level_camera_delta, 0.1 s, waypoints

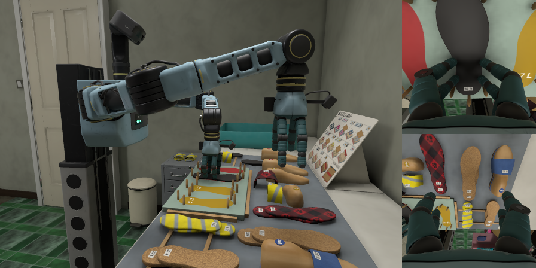R 190 136 537, 0 100 0, -18 0 -98, 112, tips 19 -66 131, 19 66 131, -19 66 131, -19 -66 131. L 41 317 931, 0 100 0, -28 0 -96, 38, tips 18 26 131, 19 -29 131, -19 -27 131, -19 25 131. Base. Camera 366, 0 17 99, 100 0 0

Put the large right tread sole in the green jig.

R500500500500500500500t500500500i500500500m500500500r500500500 L500494501500499501485t500503499i500502499m500500499r500501499 B500500500
